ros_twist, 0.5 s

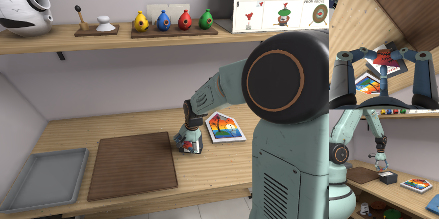R 394 39 110, -1 1 -100, 97 25 -1, 35, tips 0 -26 133, 21 12 133, -23 12 133. Base. Head -8 45. Camera 54 199 717, 70 -10 -71, -14 -99 0

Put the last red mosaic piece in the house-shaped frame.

twist: {linear: {x: 0.151, y: -0.222, z: -0.001}, angular: {x: 0.01, y: -0.02, z: 0.17}}
gripper: {position: 0.020}
thumb: {thumb_x: 0.000, thumb_y: 0.000, thumb_z: 0.000}
index: {index_x: 0.000, index_y: 0.000, index_z: 0.000}
middle: {middle_x: 0.000, middle_y: 0.000, middle_z: 0.000}
cmd_vel: {linear: {x: 0.000, y: 0.000}, angular: {z: 0.000}}
head: {pan: 0.00, tilt: 0.00}
